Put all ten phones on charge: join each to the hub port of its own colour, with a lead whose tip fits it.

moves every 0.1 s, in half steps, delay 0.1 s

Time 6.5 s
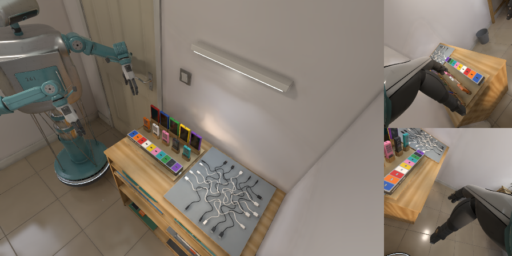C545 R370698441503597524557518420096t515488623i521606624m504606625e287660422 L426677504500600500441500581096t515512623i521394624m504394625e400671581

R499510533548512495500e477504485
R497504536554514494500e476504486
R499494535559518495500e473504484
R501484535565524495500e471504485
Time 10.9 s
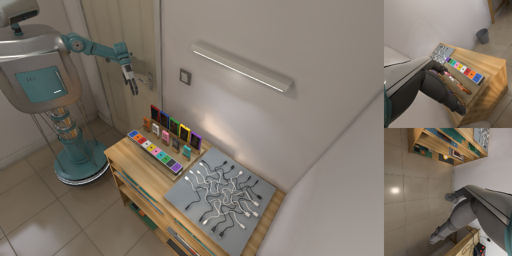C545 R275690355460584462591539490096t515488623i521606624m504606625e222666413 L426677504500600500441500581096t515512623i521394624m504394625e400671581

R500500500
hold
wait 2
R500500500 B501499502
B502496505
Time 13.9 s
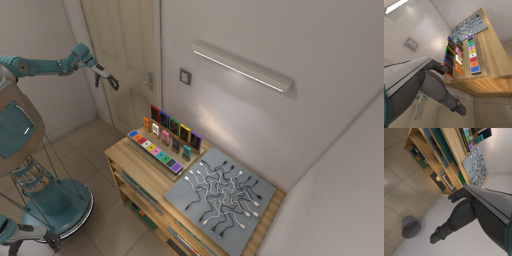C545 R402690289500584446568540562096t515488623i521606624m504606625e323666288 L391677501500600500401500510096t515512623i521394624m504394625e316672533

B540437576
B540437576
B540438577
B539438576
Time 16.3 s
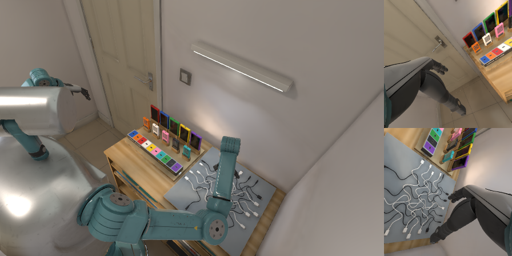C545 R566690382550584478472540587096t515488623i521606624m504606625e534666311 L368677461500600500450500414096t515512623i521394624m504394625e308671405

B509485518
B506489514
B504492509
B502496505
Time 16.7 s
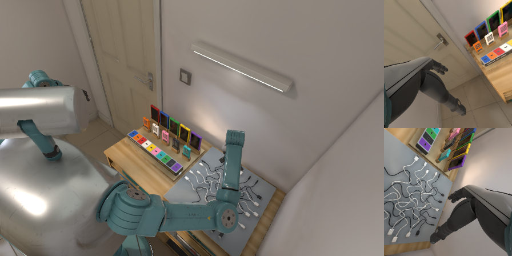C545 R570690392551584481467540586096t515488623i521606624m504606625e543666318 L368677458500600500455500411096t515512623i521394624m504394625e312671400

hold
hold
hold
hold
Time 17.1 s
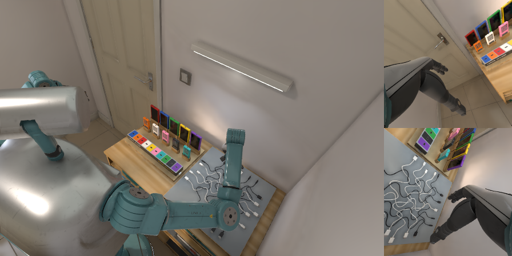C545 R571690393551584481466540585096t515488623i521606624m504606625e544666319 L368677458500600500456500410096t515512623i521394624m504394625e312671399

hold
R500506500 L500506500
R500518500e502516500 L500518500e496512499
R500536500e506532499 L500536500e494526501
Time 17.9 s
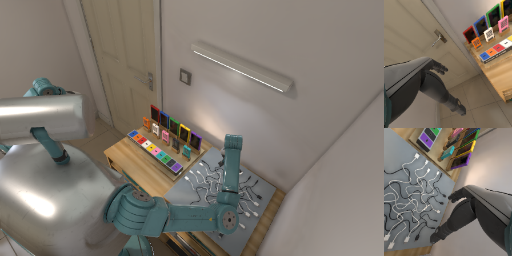C545 R571702393551584481466540585096t515488623i521606624m504606625e545677318 L368689458500600500456500410096t515512623i521394624m504394625e311682398

R500534500e508538500 L498534500e501540506
R500518500e508526502 L500520498e500528508
hold
hold
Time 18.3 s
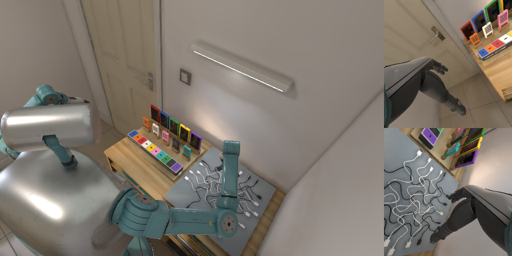C545 R571707393551584481466539585096t515488623i521606624m504606625e547683318 L368695458500600500456500410096t515512623i521394624m504394625e311688399

L498500500
hold
hold
hold
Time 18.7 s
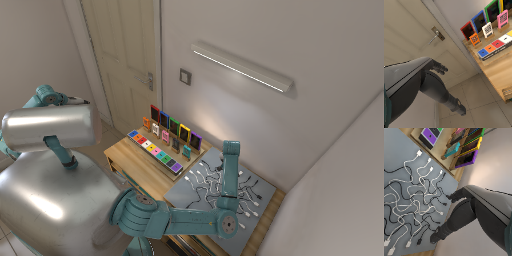C545 R571707393551584481466539586096t515488623i521606624m504606625e547683318 L368695458500600500456500410096t515512623i521394624m504394625e311688399

L506504501500504500500
L516508504502508500500
L528514504502514498500e513514507
L539520507505520497500e520522511
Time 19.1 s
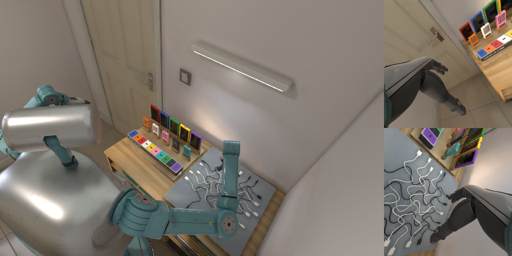C545 R571707393551584481466539585096t515488623i521606624m504606625e547683318 L370696458500600500453500412096t515512623i521394624m504394625e311688399

L554524508505526497500e525524516
L566526507507534497500e529524519
L581526506511540496500e536526521
L594528503515544495500e542528524
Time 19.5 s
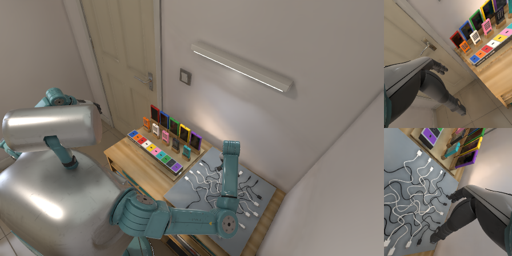C545 R571707393551584481466540585096t515488623i521606624m504606625e547683318 L383701460502600505434505425096t515512623i521394624m504394625e318694404

L607524500517546496500e547526529
L619522492520550494500e552524532
L628518486526556496500e558520534
L634514477530558495500e562516535
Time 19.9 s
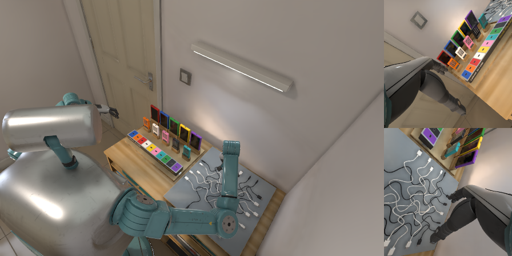C545 R571707393551584481466540585096t515488623i521606624m504606625e547683318 L406706460509598516413515454096t515512623i521394624m504394625e330699411

L639508468532558495500e565510538
L639504458536560496500e567506538
L636500451538560494500e567498538
L630498444540558495500e564492535
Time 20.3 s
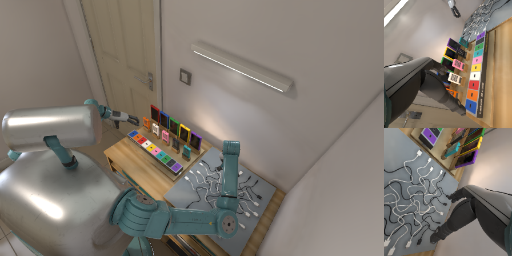C545 R571707393551584481466540585096t515488623i521606624m504606625e547683318 L433707454519593531403522494096t515512623i521394624m504394625e340700417

L619498437540554495500e562488533
L607498434540552497500e558484532
L593500435540550497500e555482529
L580502438538544496500e548480523
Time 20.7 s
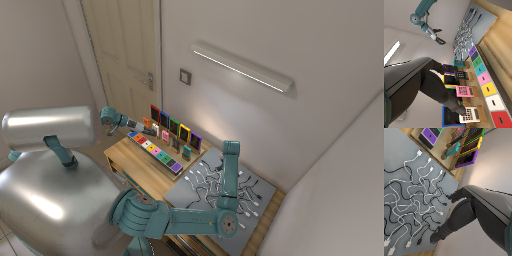C545 R571707393551584481466540585096t515488623i521606624m504606625e547683318 L459707442537581546410519539096t515512623i521394624m504394625e354698425

L564504443533538497500e543480520
L550506450529534498500e535480516
L540506458523528499500e530482513
L530504468517522498500e522484509
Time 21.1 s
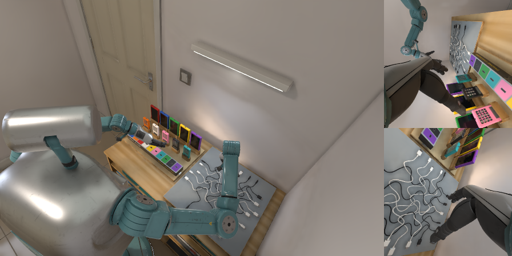C545 R571707393551584481466540585096t515488623i521606624m504606625e547683318 L474707430553567552426507567096t515512623i521394624m504394625e364693429

L519504478513514499500e515490507
L509504490506508499500
L503500497
L500500500500500500500
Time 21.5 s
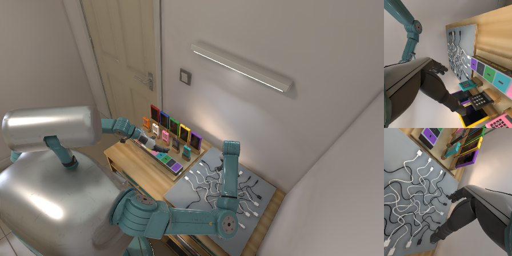C545 R571707393551584481466540585096t515488623i521606624m504606625e547683318 L479708425559562552434500575096t515512623i521394624m504394625e367691431

hold
hold
hold
Ri499500500m500490500
Ri497500500m500466493
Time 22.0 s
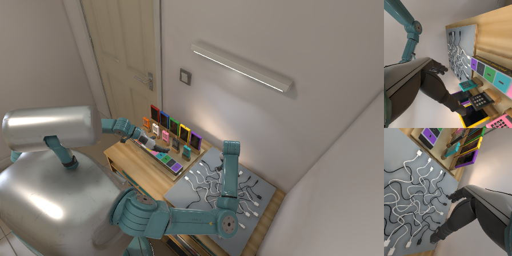C545 R571707393551584481466539585096t515488623i521606624m504606625e547683318 L479708425559562552434500575096t515512623i521394624m504394625e367691431

Ri495500500m501445471
Ri495500500m502452457
Rm502474462
hold
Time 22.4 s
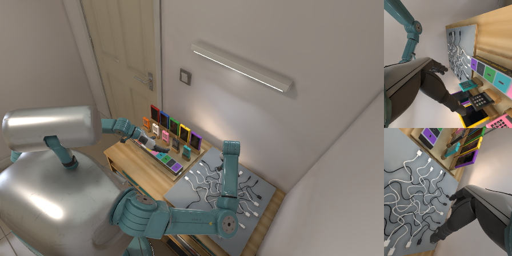C545 R571707393551584481466539585072t515488623i515605624m506545585e547683318 L479708425559562552434500575096t515512623i521394624m504394625e367691431

Rm500498493
Rm500500495
Rm500500496
Lm500501500
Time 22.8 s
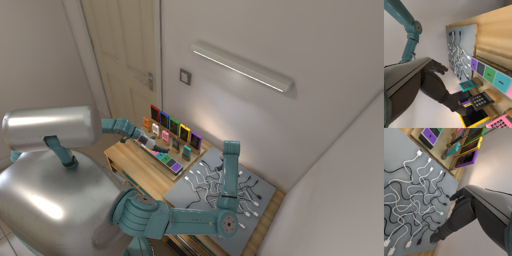C545 R571707393551584481466539585072t515488623i515605624m506544575e547683318 L479708425559562552434500575096t515512623i521394624m504394625e367691431

Li498500500m500515500
Li496500500m500547485
Li495500500m501555465
Lm502541453
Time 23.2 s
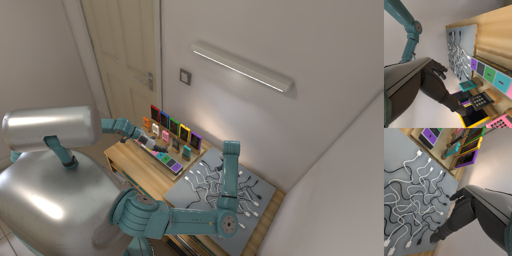C545 R571707393551584481466539585072t515488623i515605624m506544575e547683318 L479708425559562552434500575086t515512623i518395624m504428618e367691431

Li498500500m502517465
hold
hold
Lm500500498
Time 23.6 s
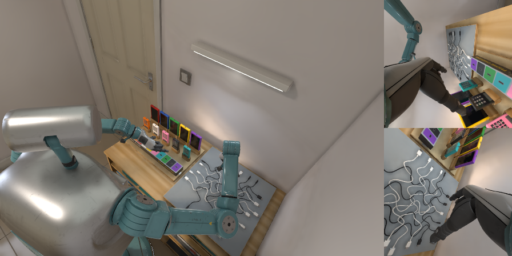C545 R571707393551584481466539585072t515488623i515605624m506544575e547683318 L479708425559562552434500575072t515512623i516395624m506456576e367691431

Lm500500499 E499500
E485503
E459509
E425517
E395523
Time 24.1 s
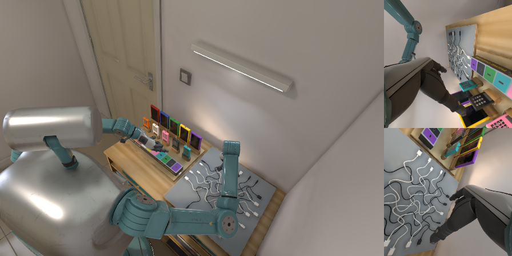C545 R571707393551584481466539585072t515488623i515605624m506544575e547683318 L479708425559562552434500575072t515512623i516394624m506456574e367691431

E373528
E365529
E371528
E390524
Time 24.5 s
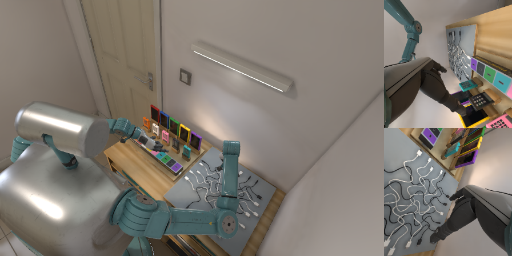C545 R571707393551584481466539585072t515488623i515605624m506544575e547683318 L479708425559562552434500575072t515512623i516394624m506456574e367691431

E421518
hold
hold
hold
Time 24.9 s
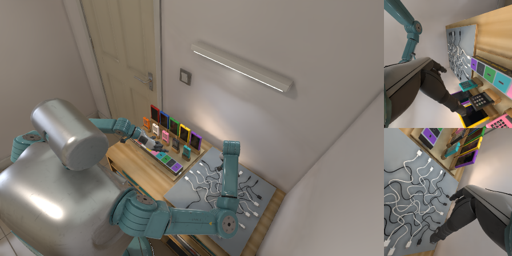C545 R571707393551584481466539585072t515488623i515605624m506544575e547683318 L479708425559562552434500575072t515512623i516394624m506456574e367691431

hold
hold
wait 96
R496502493500498503500t500501500i500495501 L497498497t500499500i500501500
R490506487498496507500t500506502i500488502 L493498493t500494502i500506502
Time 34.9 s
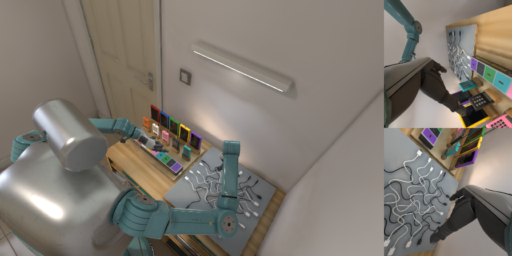C545 R570708393551584482466539585071t515488623i515604624m506544575e547683318 L479708425559562552434500575071t515512623i516395624m506456574e367691431

R484512477498494513500t500511501i500484497 L490498487t500489501i500511501
R480518467498492518500t500514501i500486494 L486496483t500485501i500515501
R473524457498490524500t500511498i500488487 L481494477i500512500
R466530447496488528500t500509493i501489486 L475492471t500490500i500510500
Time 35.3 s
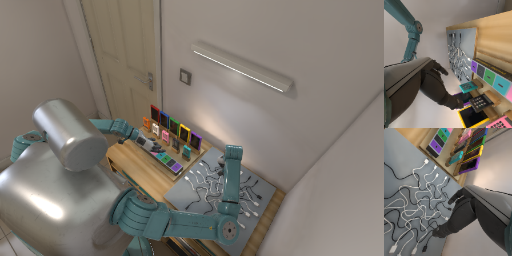C545 R567711387543589483458536583049t515501625i515586620m506544575e547683314 L476707422559562552434500575051t515499625i516409626m506456574e366692430

R462532442496486531500t500511486i501490490 L475492468t500489500i500512500
R462532442496486534500t500511484i501490495 L474492467t500488500i500511500
R462534442496486534500t501511489i501492499 L473492468t500490500i500511500
R462534442495486532500t501511494 L474492470t500491500i500510500
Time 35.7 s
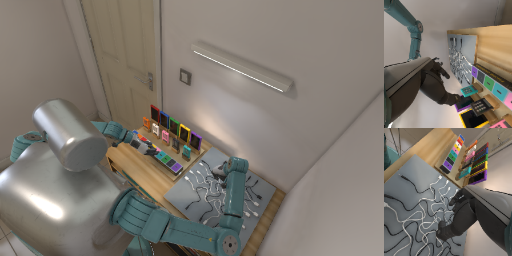C545 R558718375523596484442527577028t516515610i517572608m506544575e546683302 L471705415559562552434500575032t515486625i516423626m506456574e363693429

R461534441495486532500t500506499i500499500 L475492468t500491500i500505500
R461534441496486534500t500504498i501493497m500500498 L474494467t500498499i500505499
R463536444496486531500t500497500i500499500m500500499 L474494470t501483496i502520495m500500498
R465540448495486530500t501502500i500501500m500500501 L475492471t500497500i499501500m499500500
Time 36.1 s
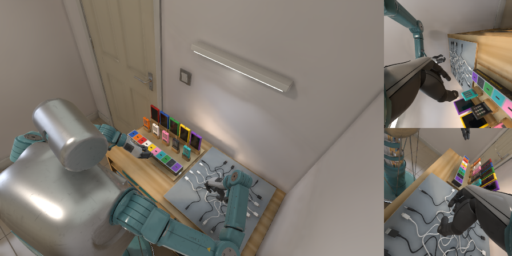C545 R548725363501599483430513570017t516523606i518566607m506544573e544682292 L465704408559562552434500575019t515478624i516432625m506456574e360694428

R470546457497488525500t501506499i501496499m501500500 L479494475t501488497i501510497m500500499
R478554468498490521500t501515496i502488495m500500497 L484496480t499505502i498491502m500500501
R488564481497494514500t500501500i500501500m500500501 L489496486
R495568491497496508500i499507502m500500502 L493498490
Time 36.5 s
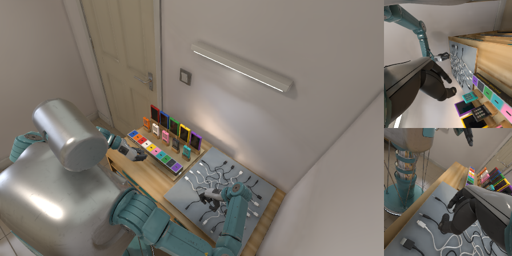C545 R542735354486597481423501564005t517531604i519560604m506543572e541686287 L461702403559562552434500575009t516471624i516437624m506456574e358695427

R500562500m500500502 Lt500503500
R503554503 L499500499
R504538504 Li500499500
R503524503
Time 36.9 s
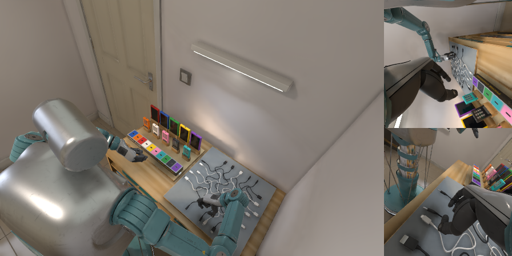C545 R542748354483596480422500563015t517526606i517568607m506543574e539692290 L460702402559562552434500575016t515475624i515432625m506456574e358695427

hold
R500504500
hold
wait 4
R495502491500498500500t500501500
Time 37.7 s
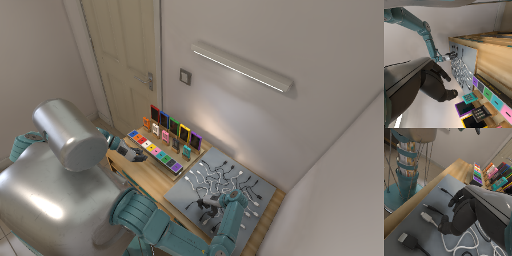C545 R542750354484597480422500563015t517526606i517569607m506543574e538694291 L460702403559562552434500575016t515475624i515431625m506456574e358695427

R488506484501494501500t501506498i501494498m500500499
R481512474501488501500t500502500i500498500m499500500
R477516470500486500500t500504499i500496499m500500499
R481518474500490500500t501512496i502489496m500500497
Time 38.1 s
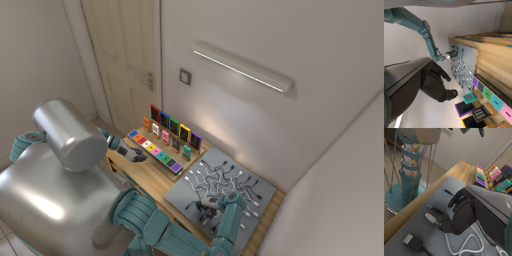C545 R540752351484597480419499559010t518529605i518565606m506543574e537694289 L460702403559562552434500575016t515475624i515431625m506456574e358695427

R488520484500494500500t500499500i500499500m500500501
R494518494t501505498i501494498m500500499
R497512497t499493503i498506503m500500502
Rt499493504
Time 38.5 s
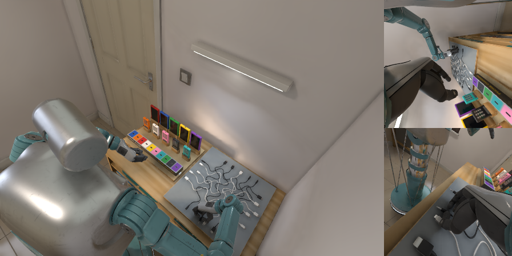C545 R537755348486597479416500555002t518534603i519560605m506543573e536694286 L460702403559562552434500575016t515475624i515431625m506456574e358695427

R499510496t499491504i499505502
Rt499491505
Rt499492504
hold
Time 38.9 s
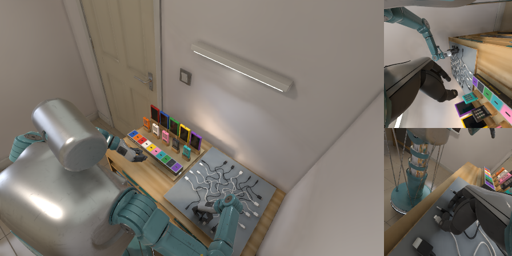C545 R537755348487597479416500555008t518531604i518565607m506543574e536694286 L460702403559562552434500575016t515475624i515431625m506456574e358695427

Rt499500502i501496500
Rt499501502
Rt499502501i500495500
Rt499502501i500495500
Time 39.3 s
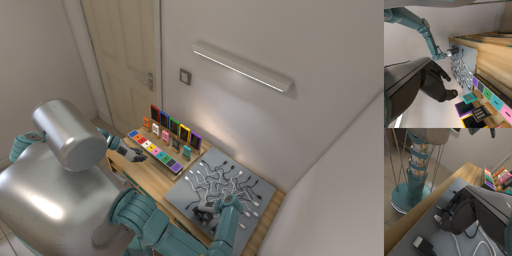C545 R537755348487597479416501555006t519532605i518561608m506543574e536694286 L460702403559562552434500575016t515475624i515431625m506456574e358695427

Rt499502502i500495500
Rt499502502i500495500
Rt499503502i500495500
Ri501495500
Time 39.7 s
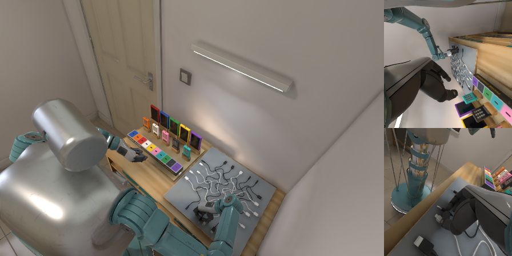C545 R537755347487597479416501555000t518535605i519556608m506543574e536694286 L460702403559562552434500575016t515475624i515431625m506456574e358695427

Rt499500501i500498499
Rt500509495i502489492m500500498
Rt501517489i504482485m500500497
Rt503521487i504479482m500500497
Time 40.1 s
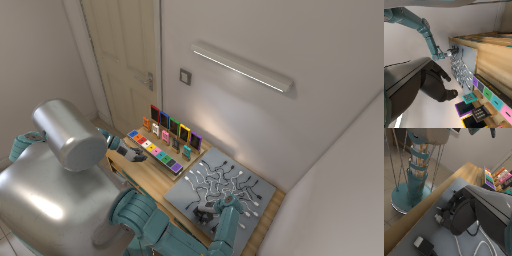C545 R537755347487597478416501555000t518536604i522555608m506543573e536694286 L460702403559562552434500575016t515475624i515431625m506456574e358695427

R499508499t503520489i501479482m500500497
R500500500t504517493i504477480m500500497
R499488499t502510500i504481484m500500497
R497474497t502507503i504483486m500500497
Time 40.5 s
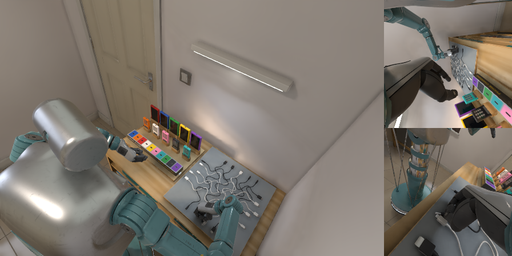C545 R537755347486597479416500555000t519552593i520547605m506543569e536694286 L460702403559562552434500575016t515475624i515431625m506456574e358695427

R494468494t502506504i504485487m500500497
Rt500500507i502490492m500500497
R499494499t500497507i502492493m500501498
Rm500501500
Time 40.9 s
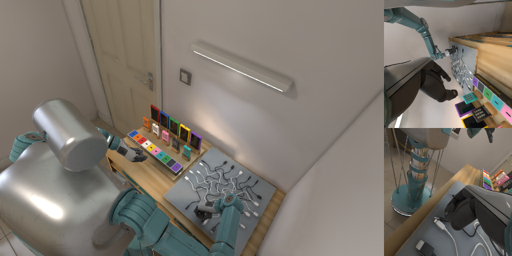C545 R536750346486597479416500555000t519554595i520548607m506544565e537691284 L460702403559562552434500575016t515475624i515431625m506456574e358695427

Rt500496507i502493493m500501498 L500500500
Rt500495508i502494494m500500497
Rt500494509i501496496m500500497
Rt500492510i501498497m500501497
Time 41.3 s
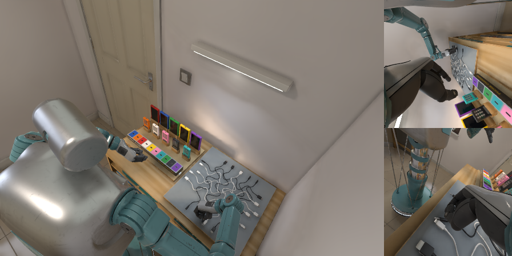C545 R536750346486597479416500555000t519553595i519548608m506544563e537691284 L460702403559562552434500575016t515475624i515431625m506456574e358695427

Rt499490510i500500498
Rt499488510i500501498m500500502
R501500501t499489510i500500498m500499506
R505502509m500499507
R511504517t499491509i501498497m500499505
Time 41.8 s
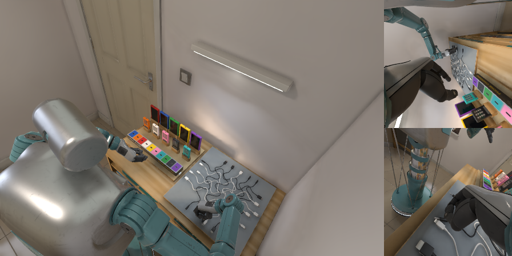C545 R536750346486597479416500555000t519552596i519551609m507545564e537691284 L460702403559562552434500575016t515475624i515431625m506456574e358695427

R518506527
R522510535
R520516530
R514520520
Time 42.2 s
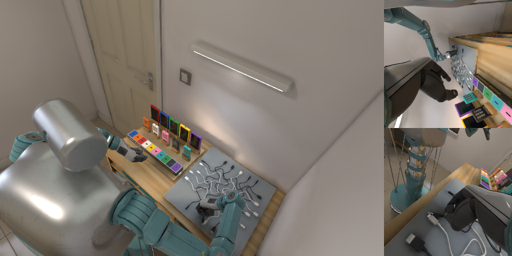C545 R540752352485597479416499555000t519552596i520550609m507544568e538694290 L460702403559562552434500575016t515475624i515431625m506456574e358695427

R507518510
R503512503
hold
R499504499t500495507i502491493
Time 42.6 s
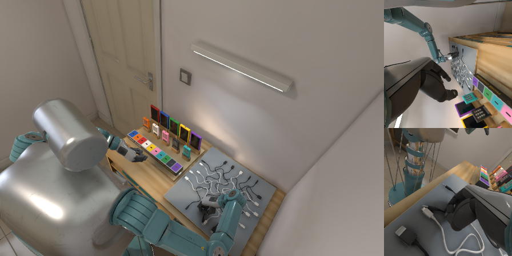C545 R542755354485597479416499555000t519552596i520550609m507544568e537697295 L460702403559562552434500575016t515475624i515431625m506456574e358695427

Rt501502503i504483486
R500502500t502509498i506478478m500501498
Rt502509498m500500497
Rt502506499i505482482m500500498
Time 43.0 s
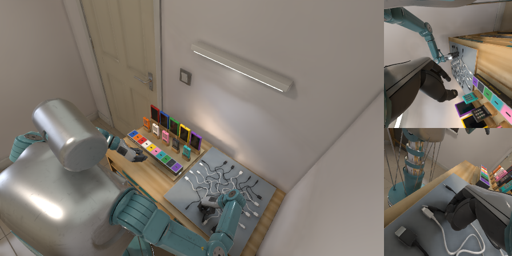C545 R542755354486597479416500555000t519553595i520548608m507544568e537697295 L460702403559562552434500575016t515475624i515431625m506456574e358695427

Rt500494507i502496493m500500502
Rt498480511i498514500m500498504
Rt498475512i497521501m500500507
Rt498475512
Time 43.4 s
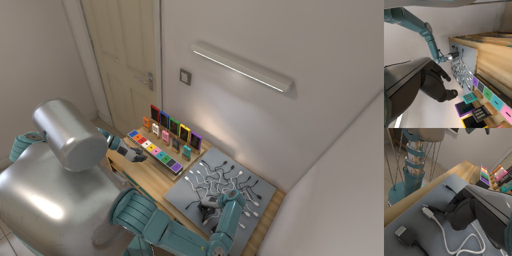C545 R542756354486597479416500555000t519552594i519550607m507543568e537697295 L460702403559562552434500575016t515475624i515431625m506456574e358695427

Rt499484507
Rt500489503m499500502
Rt500490503
R503500497t499489502m500500501
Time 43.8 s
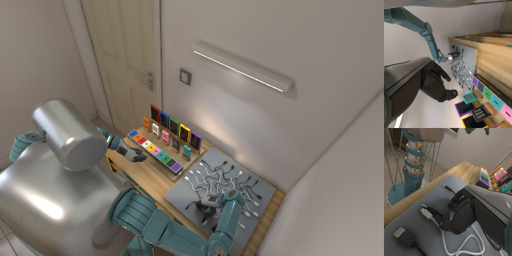C545 R541755355486597479416499555010t517531605i517568608m506544574e537697295 L460702403559562552434500575016t515475624i515431625m506456574e358695427

R504496499t499490502
R508488506t499492502
R515480519
R518478527t500503500
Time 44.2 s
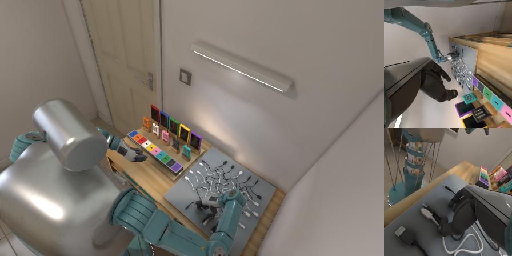C545 R543753356486597479416500555021t517520607i517568608m506543574e538696296 L460702402559562552434500575016t515475624i515431625m506456574e358695427

R516484529t500505499
R512490522
R507496510
hold
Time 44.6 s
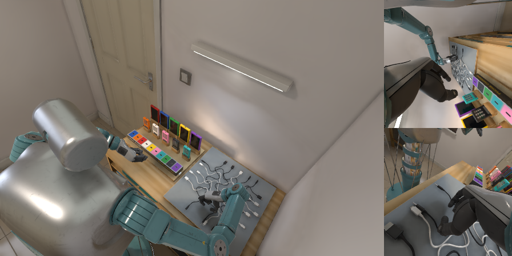C545 R545750360485597478416500555017t517524606i517568608m506543574e539696301 L460702403559562552434500575016t515475624i515431625m506456574e358695427

R500500500
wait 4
R500500492500502500500
R501500480500506500500
R501502466500510500500
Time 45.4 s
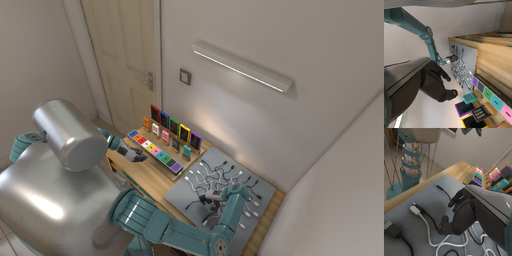C545 R546750360485597479417500555016t517525606i517568608m506543574e539696301 L460702403559562552434500575016t515475624i515431625m506456574e358695427

R498502458499512499500
R498500463499512499500
R501500475500508500500
R500500486
